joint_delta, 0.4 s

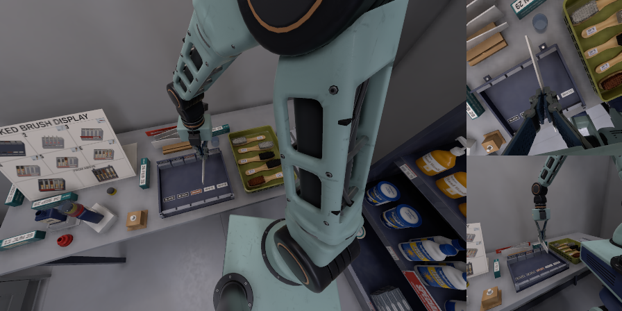R joints -39 20 8 119 -4 41 41, 318 294 152, 0 0 -100, 15 -99 0, 2. Torso joints 394. Base. Camera -12 143 695, 53 6 -85, 11 -99 0

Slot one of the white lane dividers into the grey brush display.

R536488526567484454368499
